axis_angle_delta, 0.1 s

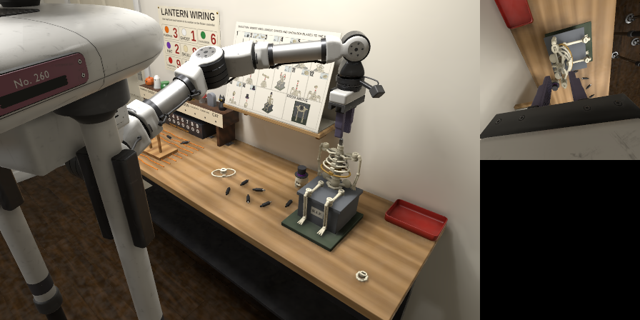R 655 -462 1089, -1 -1 -100, -92 39 0, 34. Base. Camera -227 -495 1482, 81 31 -50, 35 -94 -2

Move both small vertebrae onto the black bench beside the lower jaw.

position: 0.3 -0.2 -0.1; rotation: -0.24 -0.96 0.10 0.3
